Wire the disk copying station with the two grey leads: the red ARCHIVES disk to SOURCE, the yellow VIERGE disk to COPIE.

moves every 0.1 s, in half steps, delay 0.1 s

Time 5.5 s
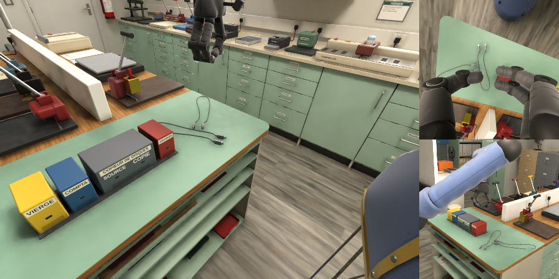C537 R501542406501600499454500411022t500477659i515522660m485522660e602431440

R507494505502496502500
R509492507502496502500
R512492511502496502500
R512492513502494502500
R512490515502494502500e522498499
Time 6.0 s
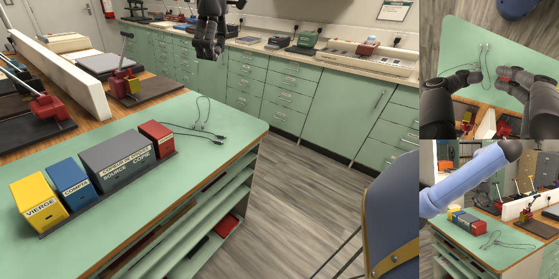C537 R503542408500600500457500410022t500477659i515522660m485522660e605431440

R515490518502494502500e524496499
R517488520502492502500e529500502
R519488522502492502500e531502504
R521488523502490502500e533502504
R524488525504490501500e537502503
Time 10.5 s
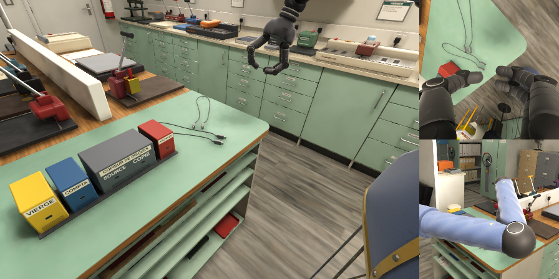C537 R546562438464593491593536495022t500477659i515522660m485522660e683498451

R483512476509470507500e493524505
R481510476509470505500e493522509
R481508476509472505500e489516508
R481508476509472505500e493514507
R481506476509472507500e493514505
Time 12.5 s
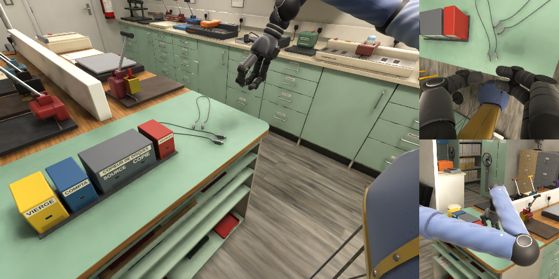C537 R530570419459589482555540573022t500477659i515522660m485522660e666517460

R497498492502494502500
hold
hold
hold
hold
hold
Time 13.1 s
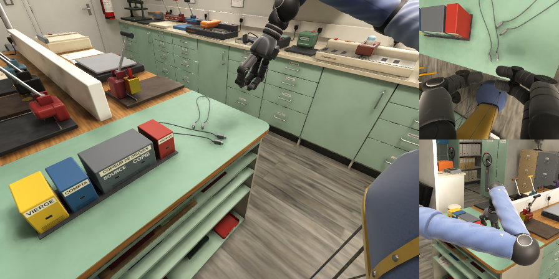C537 R529570419459589482552539576022t500477659i515522660m485522660e665517461

R499496494
hold
R499496496
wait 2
R489518491503496496500t500503500i500498500m500498500
R480538485505492491500t500502499i500499500m500499500
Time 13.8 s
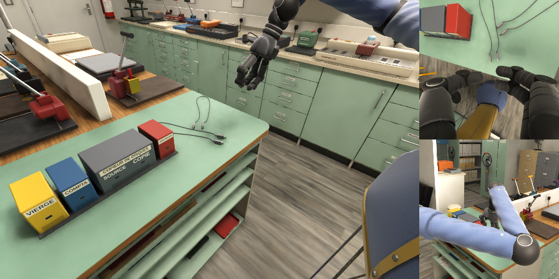C537 R529570418459589482552539576022t500477659i515522660m485522660e665518461

R478540483505492489500t500505498i500496499m500496499
R484528488505492491500t500501500i500499500m500499500e451516513
R488520489505492491500t500503499i500497499m500497499e461500509
R490518489505494491500t500499500i500499500m500499500e469488508
R488520489505494491500t500502499i500497499m500497499e469482508
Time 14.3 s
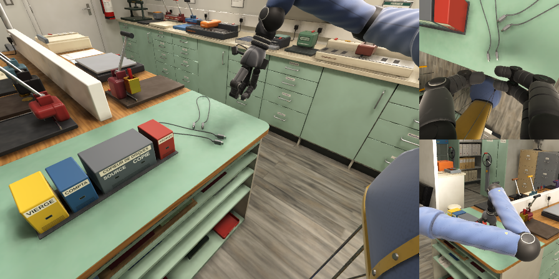C537 R524579415468593483549532581015t500481658i515519659m485519659e650524465

R488520489505494493500t500499501i500500501m500500501e473482508
R488518489505494493500e469480508
R488520489507494491500
R484524488507492489500e457470508
R482530486509490489500e449462509
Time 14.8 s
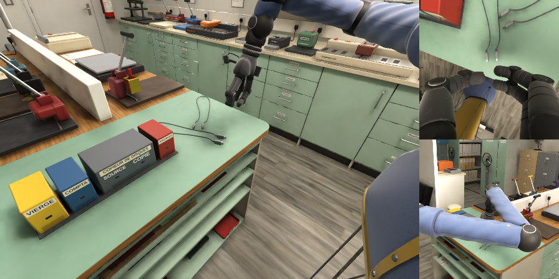C537 R521586413477596486546524586015t500481658i515518660m485518660e639519467

R482532486510488487500
R482532486508490487500e438466504
R482530486509490489500e440466502
R478542485512488486500e415468499
R471564478515486480500e383470498
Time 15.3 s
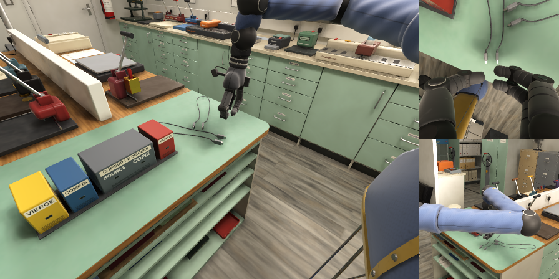C537 R516595411489599492539512591015t500481658i515518660m485518660e622510469

R467570476514488482500e380474490
R473558481509492489500e416480489
R488538487506496497500e463486495
R499516494
hold
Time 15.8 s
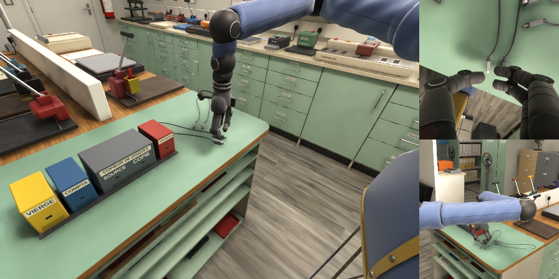C537 R510611407500600500532500595015t500481658i515518660m485518660e596503467

R499496496500500500500
hold
hold
hold
hold
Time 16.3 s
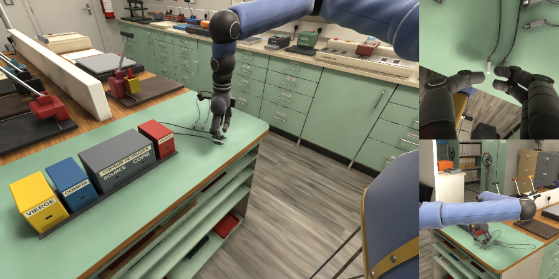C537 R510611407500600500532500595015t500481658i515518660m485518660e595503467

R502496498
hold
hold
hold
R498506498e500500500
R496518501e496496499
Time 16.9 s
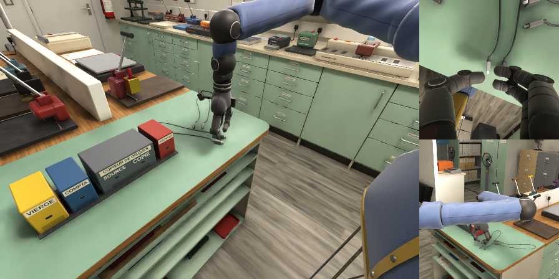C537 R510611407500600500532500595015t500481658i515518660m485518660e596503467

R494528501e494492499
R494534501e494486499
R496532501e494486499
R498526498e496496501
R502514498
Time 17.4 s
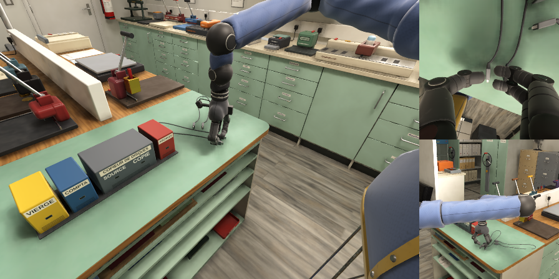C537 R508620408500600500532500595015t500481658i515518660m485518660e592499466

hold
hold
Rt500504500i500496500m500496500
Rt500505500i500495500m500495500
Ri500495500m500495500
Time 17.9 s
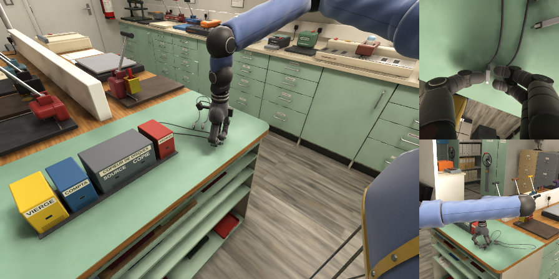C537 R509621408500600500532500595012t500482658i515516660m485516660e592500466

Rt500504500i500495500m500495500
Rt500503500i500495500m500495500
Rt500503500i500495500m500495500
Rt500500499i500499499m500499499
Rt500502498i500499498m500499498
